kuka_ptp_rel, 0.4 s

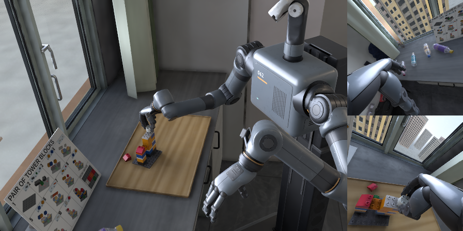R joints -4 30 -4 112 -7 -97 79, 464 -444 159, 2 0 -100, 31 -95 0, 23, tips 16 26 123, 25 65 125, 6 66 124, -13 42 57. L joints 17 62 7 131 58 -97 36, 511 326 424, 0 0 -100, -100 0 0, 96, tips 17 13 122, 29 -106 123, 6 -107 125, -18 -107 121. Torso joints 736. Base. Camera 899 954 1240, -31 -76 -58, -91 42 -7

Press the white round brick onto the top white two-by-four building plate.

R: PTP_REL {A1 -0.05, A2 -0.30, A3 -0.02, A4 -1.26, A5 -0.60, A6 0.94, A7 1.16}
R: GRIP(8.0)
L: PTP_REL {A1 0.03, A2 0.01, A3 -0.03, A4 0.05, A5 -0.01, A6 -0.03, A7 0.06}
